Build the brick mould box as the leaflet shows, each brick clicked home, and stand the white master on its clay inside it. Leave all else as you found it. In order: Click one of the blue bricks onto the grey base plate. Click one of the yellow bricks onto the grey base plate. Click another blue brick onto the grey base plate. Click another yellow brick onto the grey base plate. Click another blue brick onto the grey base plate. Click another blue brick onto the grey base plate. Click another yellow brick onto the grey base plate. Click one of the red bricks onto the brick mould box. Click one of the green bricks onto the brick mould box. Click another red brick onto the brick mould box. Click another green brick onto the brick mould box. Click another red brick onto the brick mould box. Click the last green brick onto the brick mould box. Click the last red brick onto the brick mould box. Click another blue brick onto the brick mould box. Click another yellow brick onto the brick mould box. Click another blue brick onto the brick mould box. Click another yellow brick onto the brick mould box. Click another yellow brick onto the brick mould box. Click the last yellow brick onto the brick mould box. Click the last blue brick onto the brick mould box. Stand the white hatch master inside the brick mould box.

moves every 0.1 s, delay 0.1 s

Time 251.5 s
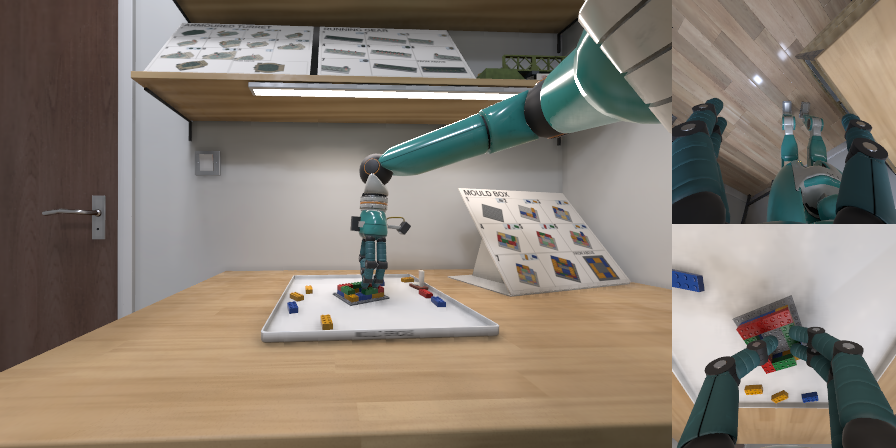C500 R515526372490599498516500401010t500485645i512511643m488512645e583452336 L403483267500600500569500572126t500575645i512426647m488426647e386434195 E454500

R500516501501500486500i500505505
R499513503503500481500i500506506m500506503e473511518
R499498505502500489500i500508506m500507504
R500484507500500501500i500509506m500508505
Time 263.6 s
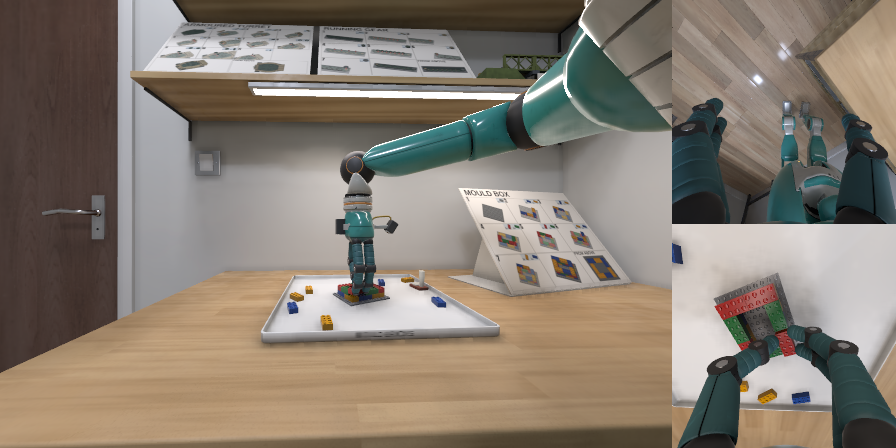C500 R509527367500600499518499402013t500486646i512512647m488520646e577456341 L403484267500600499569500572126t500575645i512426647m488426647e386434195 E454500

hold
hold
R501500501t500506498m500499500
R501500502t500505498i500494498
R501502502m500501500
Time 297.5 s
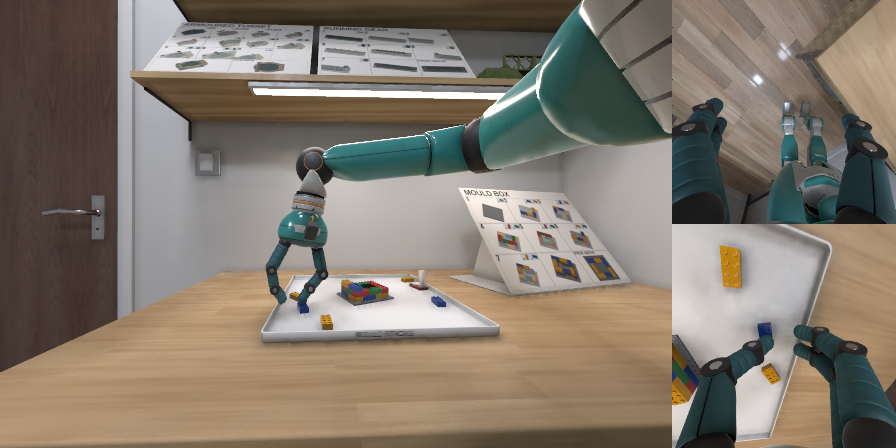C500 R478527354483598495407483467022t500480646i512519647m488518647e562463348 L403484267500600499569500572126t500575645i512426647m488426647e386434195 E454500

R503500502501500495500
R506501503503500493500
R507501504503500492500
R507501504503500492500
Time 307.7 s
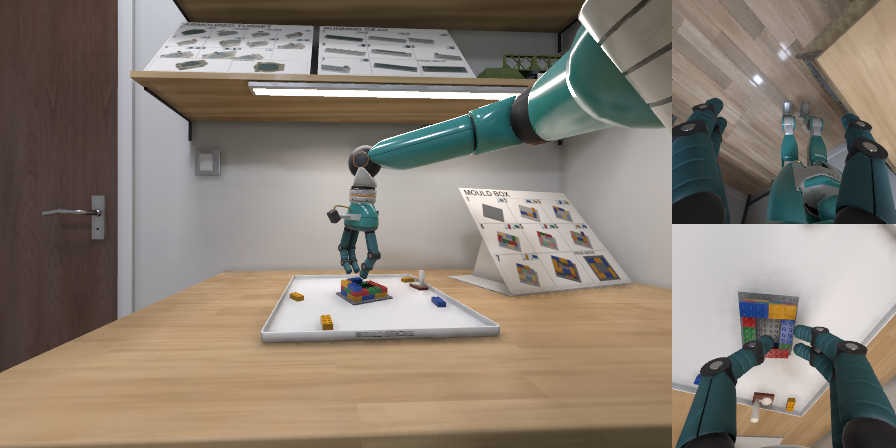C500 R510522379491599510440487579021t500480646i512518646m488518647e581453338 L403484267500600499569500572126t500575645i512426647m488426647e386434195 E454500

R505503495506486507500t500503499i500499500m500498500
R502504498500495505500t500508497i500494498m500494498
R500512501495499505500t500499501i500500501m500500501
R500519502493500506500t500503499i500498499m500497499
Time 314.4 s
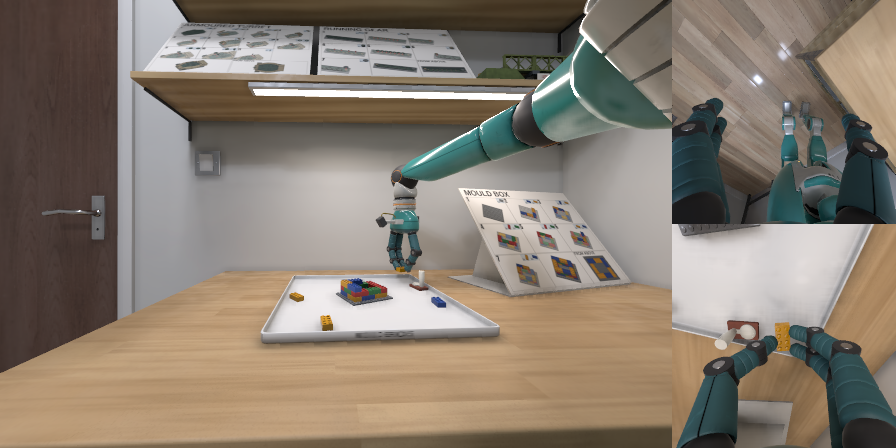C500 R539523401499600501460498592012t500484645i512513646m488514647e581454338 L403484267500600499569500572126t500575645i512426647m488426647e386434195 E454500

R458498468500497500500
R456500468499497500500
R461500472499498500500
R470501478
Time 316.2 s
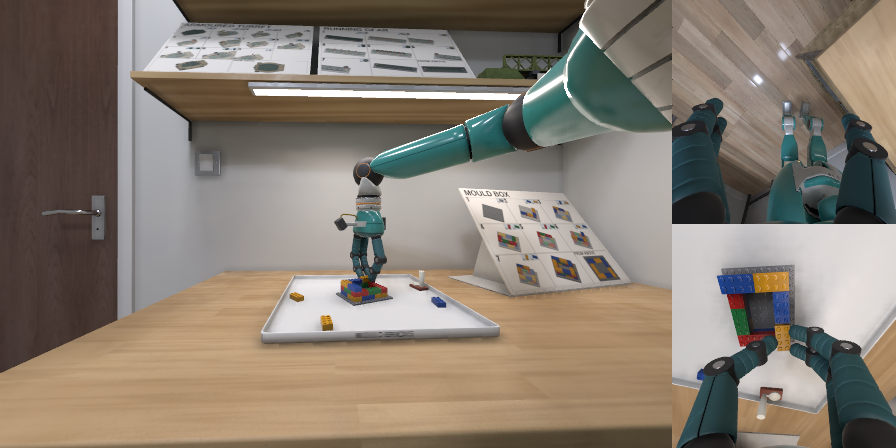C500 R516526384500600501456499590012t500484645i512513646m488514647e577456341 L403484267500600499569500572126t500575645i512426647m488426647e386434195 E454500

hold
R500500500500501500500t500504499
R499500499i500497499
R499502499t500503499m500497499
R500503500
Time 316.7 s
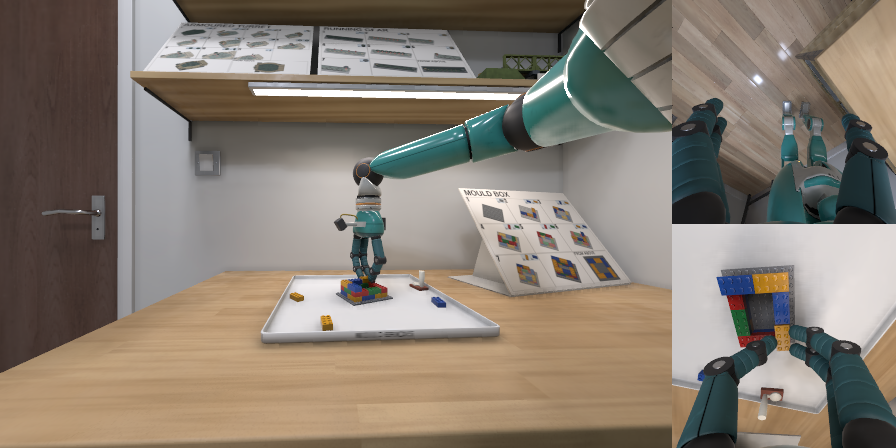C500 R516526384500600501457499590012t500484645i512513646m488513647e577456341 L403484267500600499569500572126t500575645i512426647m488426647e386434195 E454500

R500501500t500503499i500498499m500498499
R500499500
R500498501
R500499501
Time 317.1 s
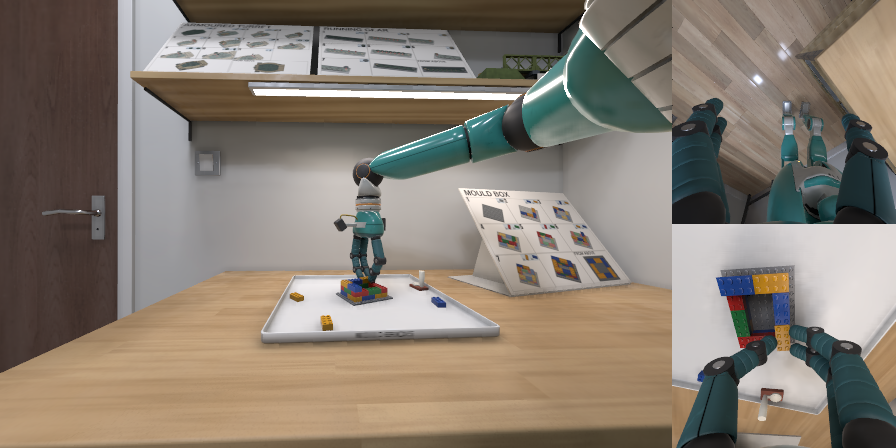C500 R516526384500600501457499590013t500484645i512514646m488514646e577456341 L403484267500600499569500572126t500575645i512426647m488426647e386434195 E454500

R500502500
R500504500
R500501500
R500498500t500502499
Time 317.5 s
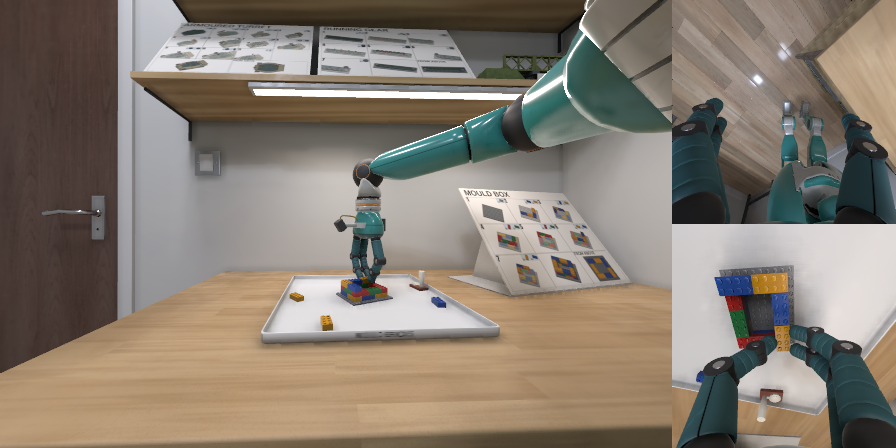C500 R516526384500600501457499590013t500484645i512514646m488514646e577456341 L403484267500600500569500572126t500575645i512426647m488426647e386434195 E454500

R499498501
R499499502
hold
R500500501
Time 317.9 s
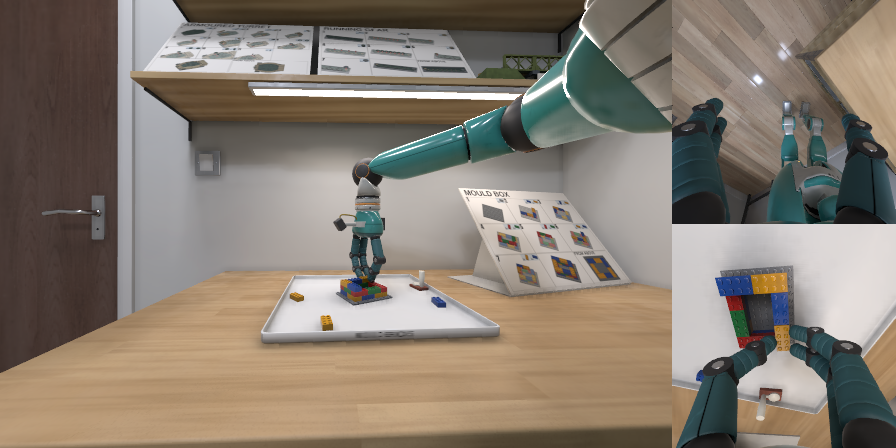C500 R516526384500600501457499590013t500483645i512513646m488514646e577456341 L403484267500600499569500572126t500575645i512426647m488426647e386434195 E454500

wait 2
Ri500499500m500499500
Rt500501500
Rt500499500i500501500m500501500
Rt500497500i500502500m500502500
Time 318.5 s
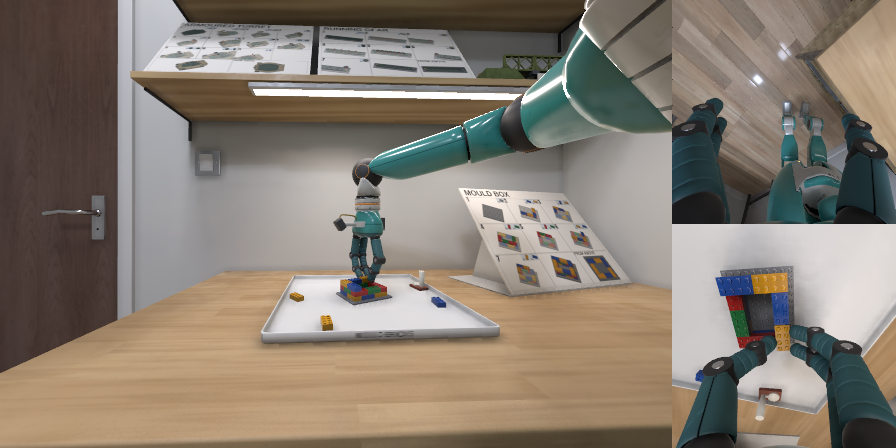C500 R516526384500600501457499590014t500483645i512514647m488514647e577456341 L403484267500600499569500572126t500575645i512426647m488426647e386434195 E454500

Ri500503500m500503500
hold
R500499500i500503500m500503500
R500495500500501501500
R500490499502503501500
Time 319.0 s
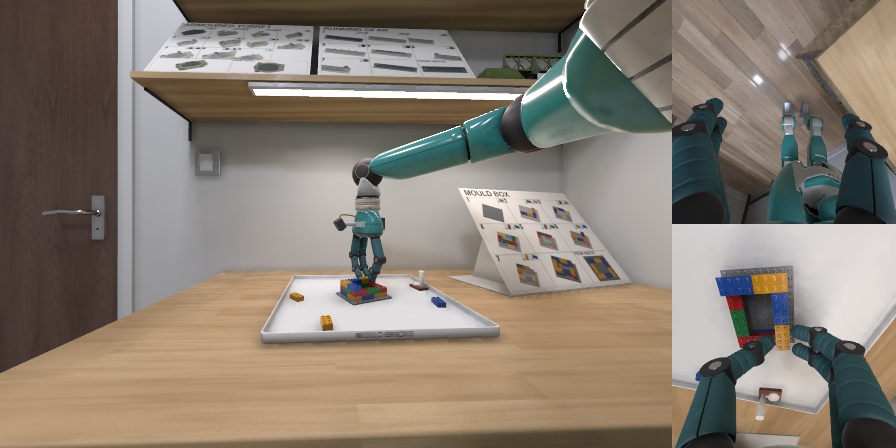C500 R516525384499600501457499590020t500481645i512517647m488517647e577456341 L403484267500600499569500572126t500575645i512426647m488426647e386434195 E454500

R500490495505507501500
R500494493506510502500
R500497495504508502500
hold
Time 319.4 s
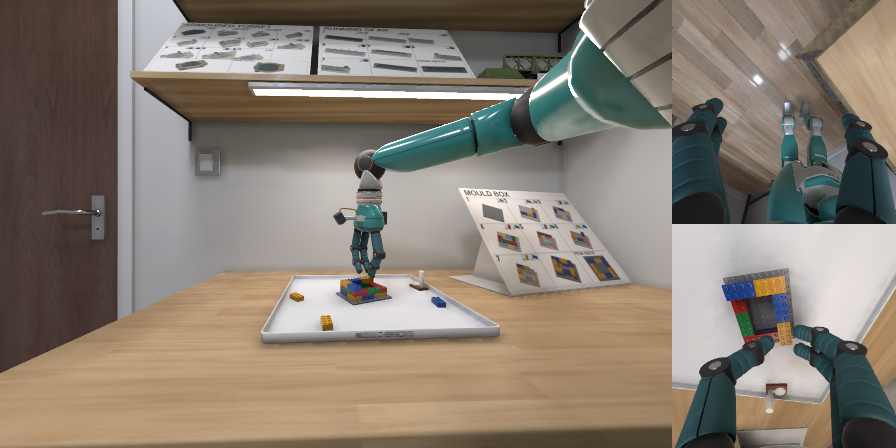C500 R516522383498600508467492594021t500480645i512518647m488518647e580453338 L403484267500600500569500572126t500575645i512426647m488426647e386434195 E454500

hold
hold
R500502495507510501500i500499500m500499500
R500503491512518503500t500506498i500495498m500494498
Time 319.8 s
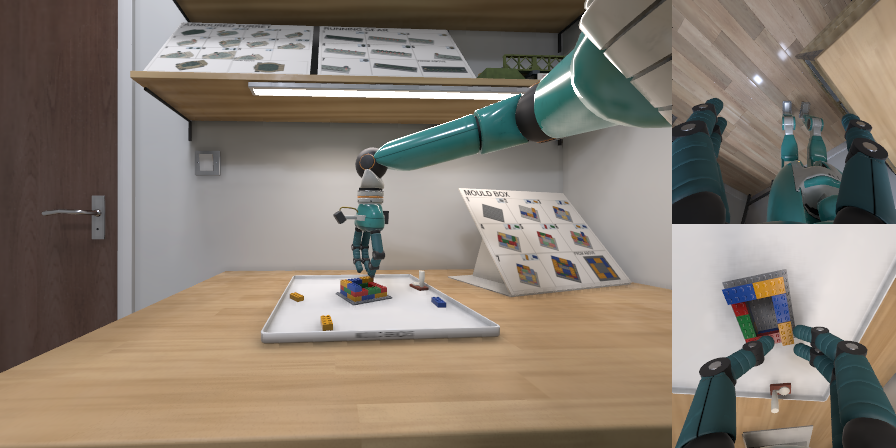C500 R515522382497599510471490595021t500480645i512518647m488518647e581453337 L403484267500600499569500572126t500575645i512426647m488426647e386434195 E454500

R500502493509513501500t500503500i500497500m500496500
R500504497504505497500t500505499i500496499m500496499
R498513500501501493500t500512496i500491497m500491497
R498519501501500491500t500501500i500499500m500499500
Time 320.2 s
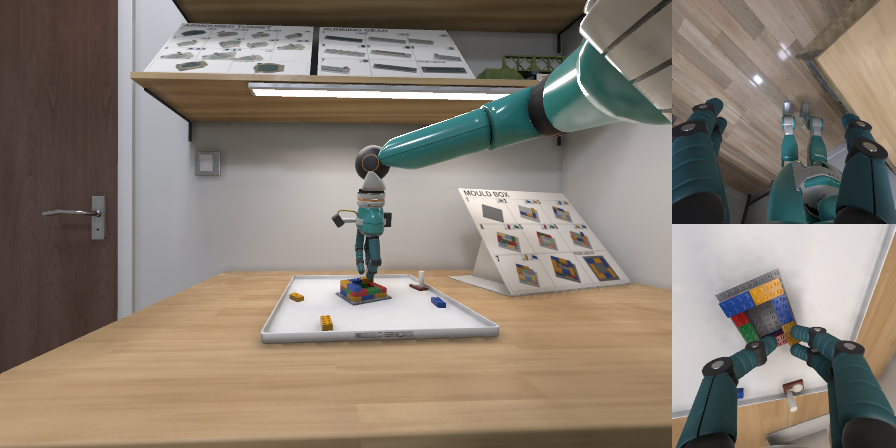C500 R515524380501598522486478597012t500485644i512514646m488514646e581453338 L403484267500600500569500572126t500575645i512426647m488426647e386434195 E454500

R499517500500500496500t500505498i500495499m500495499
R501518498497499504500t500507497i500493499m500493498
R502518498495499513500t500507497i500495500m500494499
R503514496494499517500t500503499i500497501m500496500
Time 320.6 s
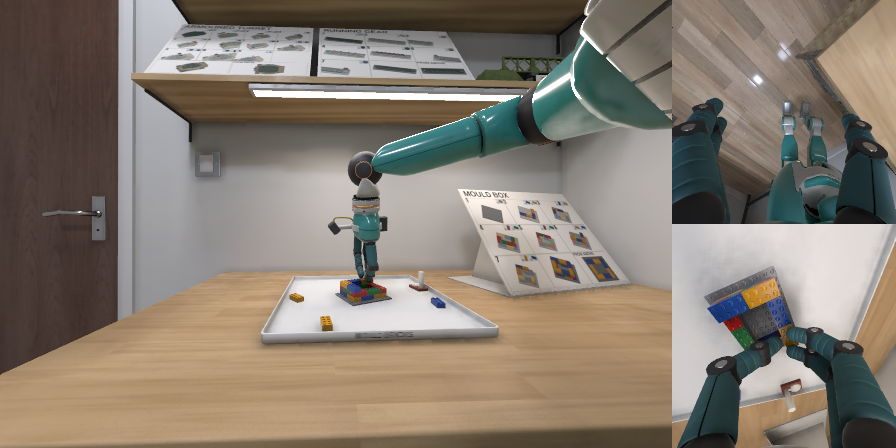C499 R515525382500597524486476596000t500493641i512509642m488508643e583452337 L403484267500600500569500572126t500575645i512426647m488426647e386434195 E454500

R502499494495499508500t500499501i500499502m500498502
R501484495496500497500t500489505i500508504m500507506
R501480509491500492500
R503486516484499491500t500492503i500506502m500506502
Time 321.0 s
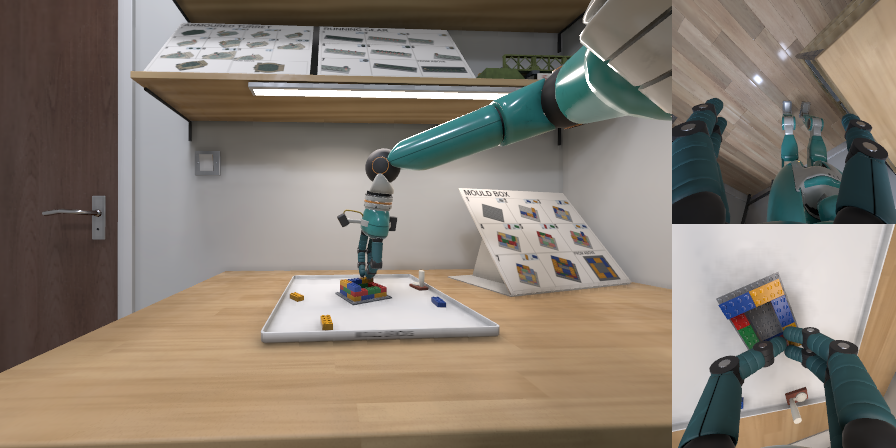C500 R516521381493598519488481597004t500490643i512510645m488511646e583451336 L403484267500600499569500572126t500575645i512426647m488426647e386434195 E454500

R501495511487499495500t500497501
hold
R501499500500500499500
hold
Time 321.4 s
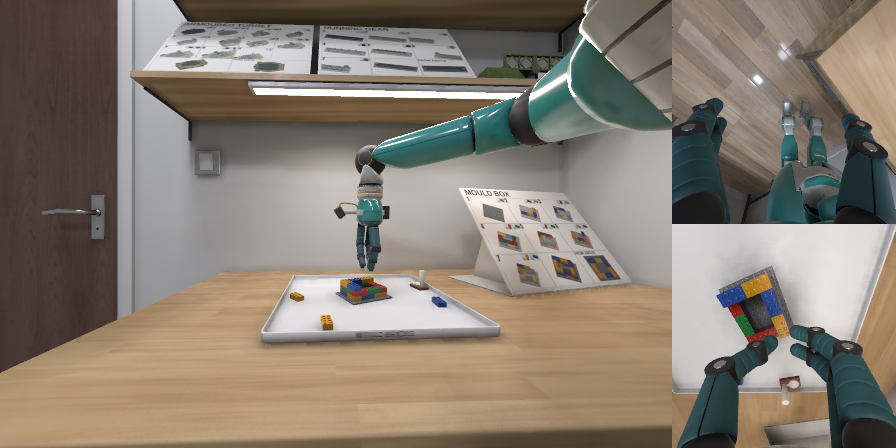C500 R517519384499600504486496599013t500485645i512514646m488514647e579454339 L403484267500600499569500572126t500575645i512426647m488426647e387434195 E454500

hold
hold
hold
R497501499500502500500t500496500i500504500m500504500
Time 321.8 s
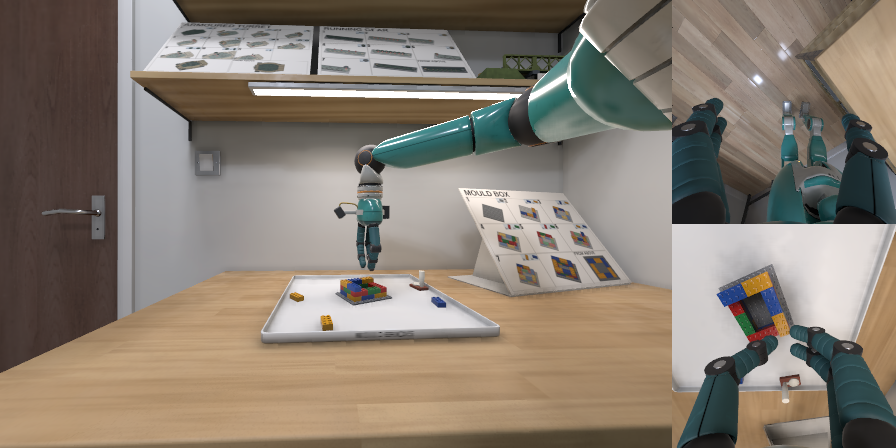C500 R517519384500600504486496599013t500485645i512514646m488514647e579454340 L403484267500600499569500572126t500575645i512426647m488426647e386434195 E454500

R491501497500506500500
R479503493500514500500e487502507
R467506488499523500500e479507512
R456508485499531500500e471511515
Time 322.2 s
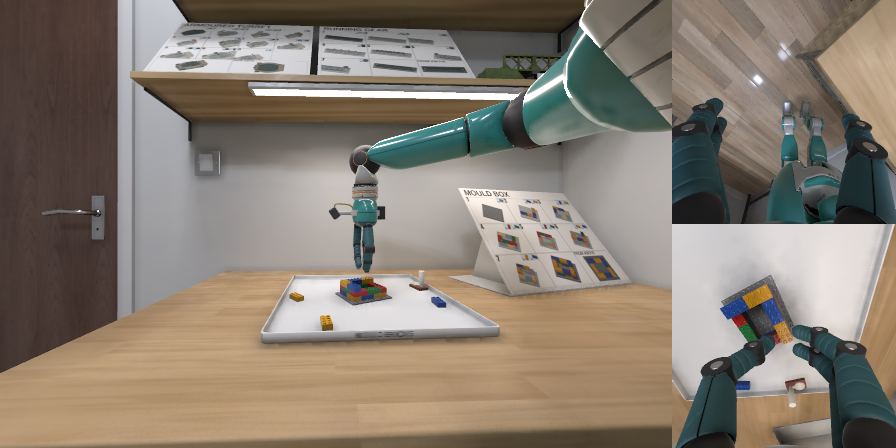C500 R510520382500600504501496600020t500481645i512518646m488518647e573456343 L403484267500600499570500572126t500575645i512426647m488426647e386434195 E454500

R451512483499535500500e466515516
R448512482499536501500
R450512482499536501500
R458510485500531500500
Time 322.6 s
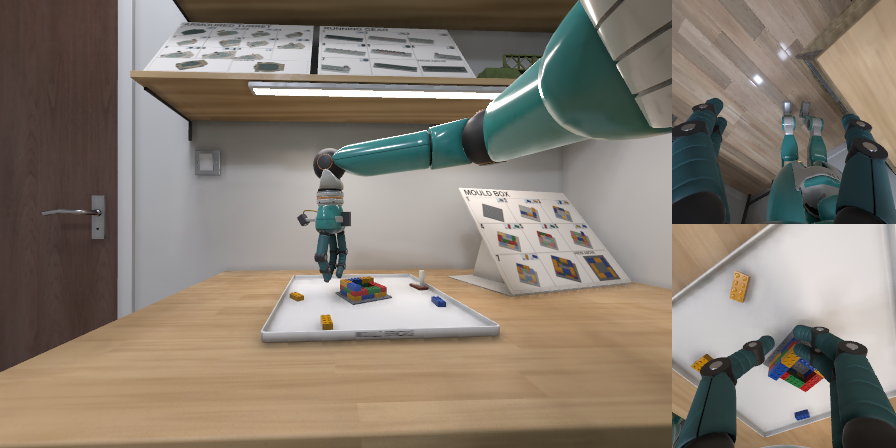C500 R489524374501600502551498586021t500481645i512518646m488518647e557463349 L403484267500600499569500572126t500575645i512426647m488426647e386434195 E454500

R468508489500523500500
R482505493500514501500
R493503497500506501500
hold
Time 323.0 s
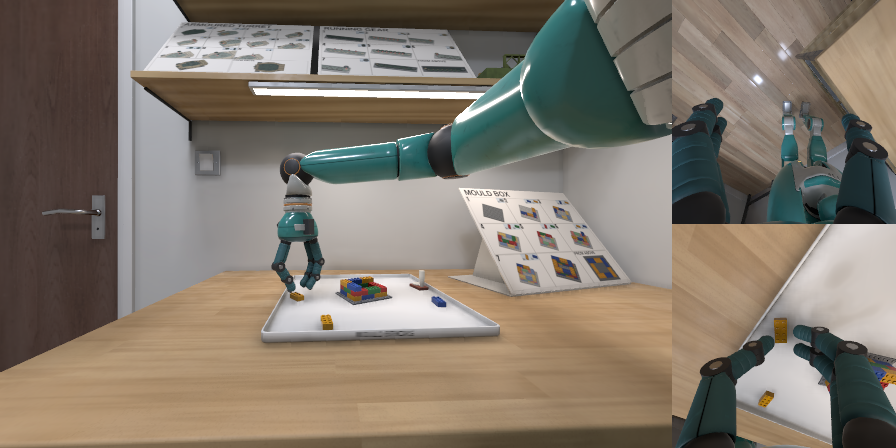C500 R477527370501600501574498568021t500481645i512518646m488518647e549466351 L403484267500600499569500572126t500575645i512426647m488426647e387434195 E454500

hold
hold
R500505499
R501508499
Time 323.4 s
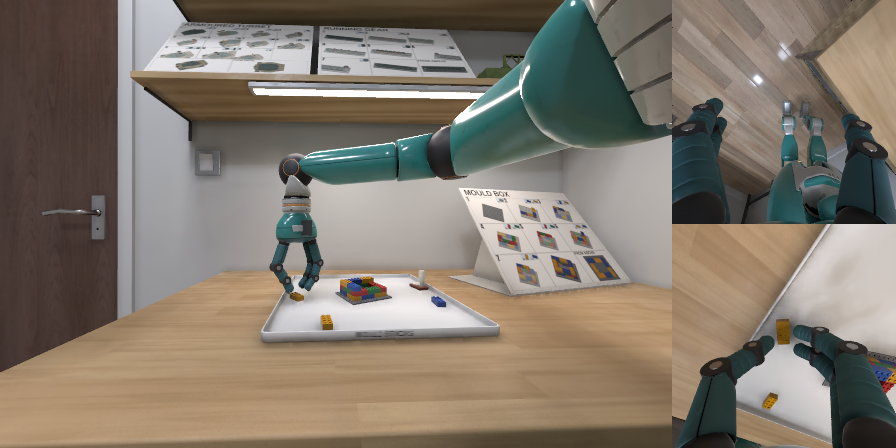C500 R477528370501600501574499567021t500481645i512518646m488518647e549466351 L403484267500600500569500572126t500575645i512426647m488426647e386434195 E454500

R500509499
R500507500
R500507500
R501506500
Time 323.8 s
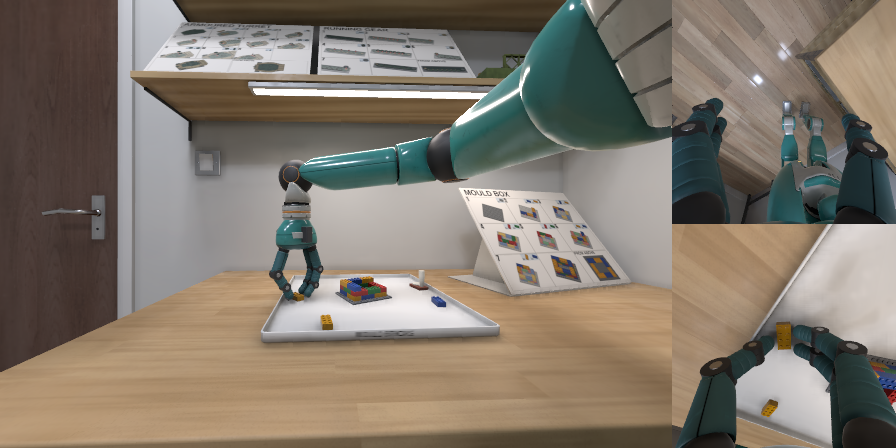C500 R477531370501600501574499567021t500481645i512518646m488518647e549467351 L403484267500600499569500572126t500575645i512426647m488426647e386434195 E454500

R500504500
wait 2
R501502500t500503500i500496500m500496500
R501501500m500495500
Rt500504500i500496500
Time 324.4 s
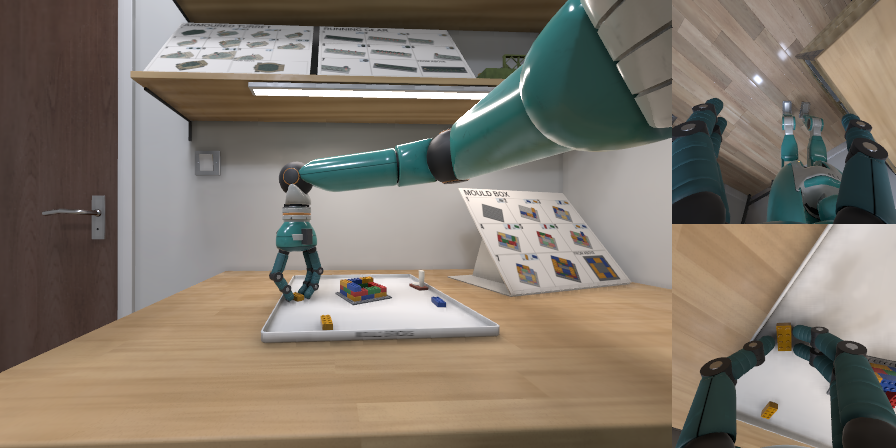C500 R477532370501600501574499567016t500483645i512516646m488516646e549467351 L403484267500600499569500572126t500575645i512426647m488426647e386434195 E454500

Rt500504500i500495500m500495500
Rt500499500m500495500
Rt500501500i500499500m500499500
Rt500504499i500498499m500498499
R500501500t500508497i500497498m500497498
hold
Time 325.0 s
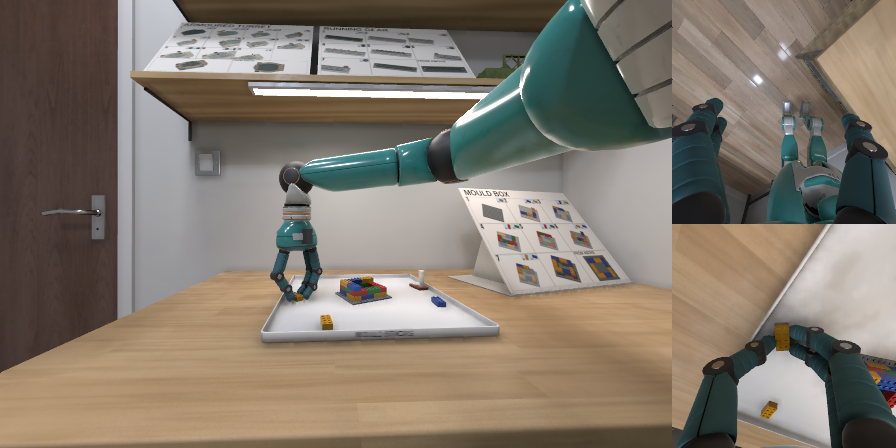C500 R477532370501600501574499567013t500483645i512514647m488513647e549467351 L403484267500600500569500572126t500575645i512426647m488426647e386434195 E454500

Ri500495498m500495498
Rt500506498
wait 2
R500499500
R500496500
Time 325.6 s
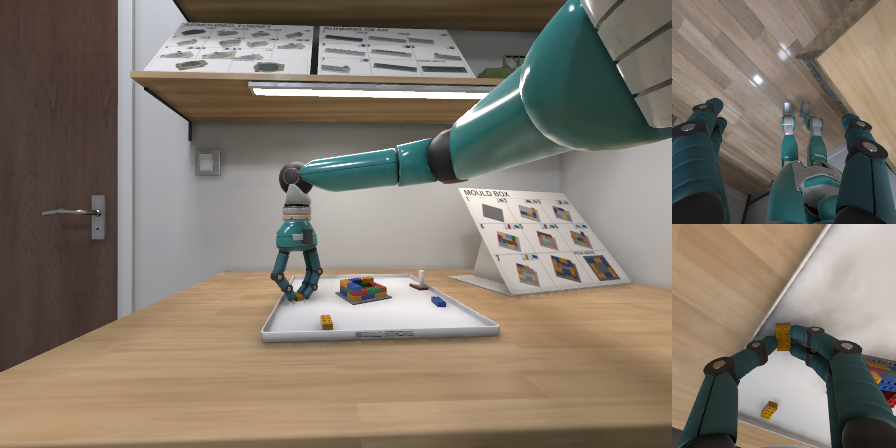C500 R477532370501600501574499567012t500485645i512514646m488514646e549467351 L403484267500600500569500572126t500575645i512426647m488426647e386434195 E454500

R501489500500501500500
R504484501
R514482503500503500500
R526483505500505500500
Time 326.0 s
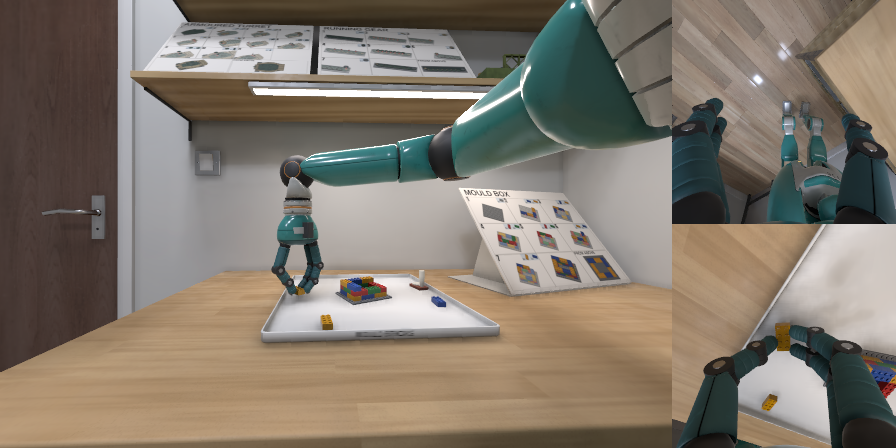C500 R479527370501600501575499566012t500485645i512514646m488513646e552465350 L403484267500600499569500572126t500575645i512426647m488426647e386434195 E454500

R541488508500507500500e535484490
R551494510500509500500e541483487
R556498511500511500500e544484483
R557500511499511499500e540484481
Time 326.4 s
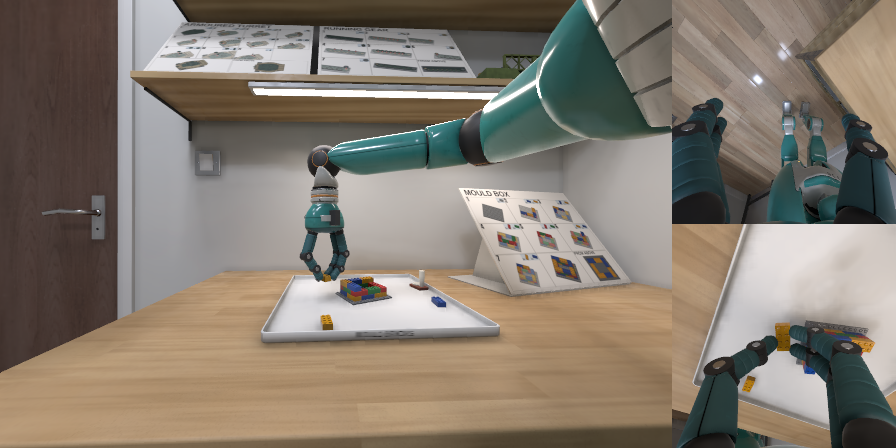C500 R497522374501600501582499557012t500485645i512514646m488513646e569458345 L403484267500600500569500572126t500575645i512426647m488426647e386434195 E454500

R551500510499510499500
R541500508500508500500
R526501506500505500500
R513501503
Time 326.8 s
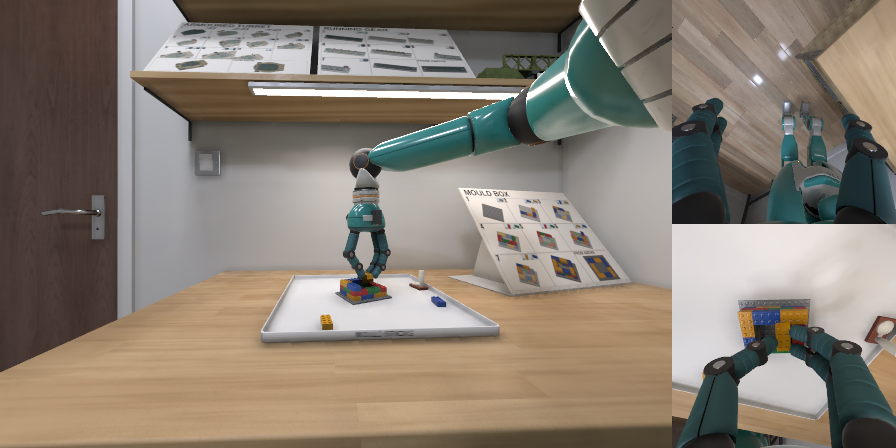C500 R518522378501600501589499545012t500485645i512514646m488513646e581453338 L403484267500600500569500572126t500575645i512426647m488426647e386434195 E454500

R505501501500501499500
hold
R500500500
hold
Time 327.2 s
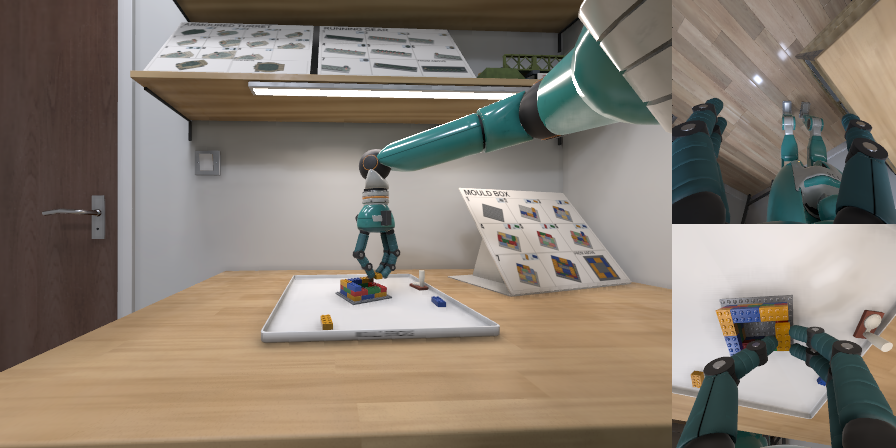C500 R520523378502600501590498544012t500485645i512514646m488513646e581452338 L403484267500600499569500572126t500575645i512426647m488426647e386434195 E454500

hold
R500500500500499500500
R500501500
R500504500
R500506500
R500506500
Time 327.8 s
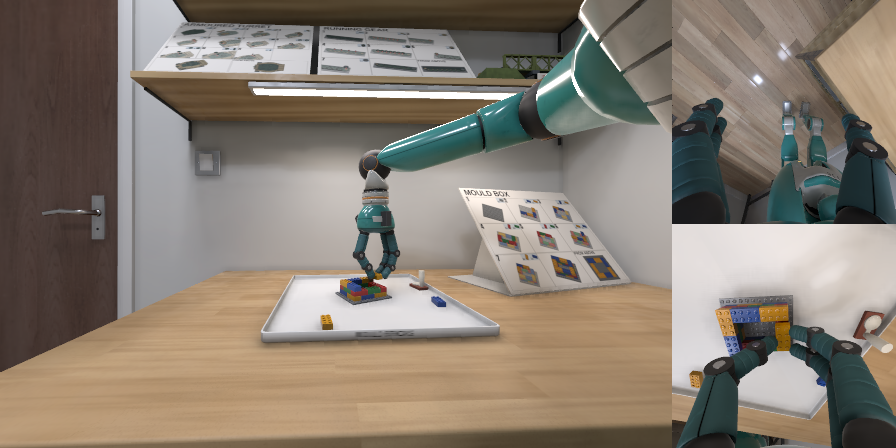C500 R520524378502600501590498545012t500485645i512514646m488513646e581453338 L403484267500600499569500572126t500575645i512426647m488426647e386434195 E454500

R499505500
hold
R500501500
hold
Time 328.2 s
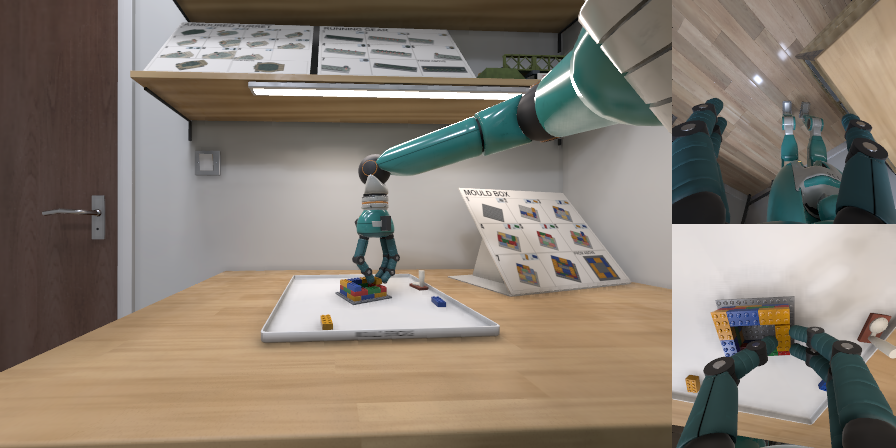C500 R520525378502600501589498545012t500485645i512514646m488513646e581453338 L403484267500600499569500572126t500575645i512426647m488426647e386434195 E454500

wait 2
R500500500500499501500t500505499i500496499m500496499
R500502500t500504499i500497499
R500503500m500497499
R500501500
